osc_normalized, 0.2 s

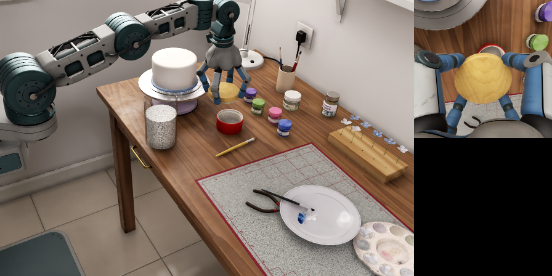R 758 -95 153, 8 -1 -100, 60 -79 6, 91, tips 0 -53 157, 55 0 157, 0 57 158, -55 0 157. Camera 70 -1049 851, 44 66 -60, 85 -52 5

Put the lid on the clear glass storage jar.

[-0.197, 0.029, 0.171, 0.000, 0.000, 0.000, 0.04, 0.000, 0.000, 0.000, 0.000, 0.000, 0.000, 0.000, 0.000, 0.000, 0.000, 0.000, 0.000]
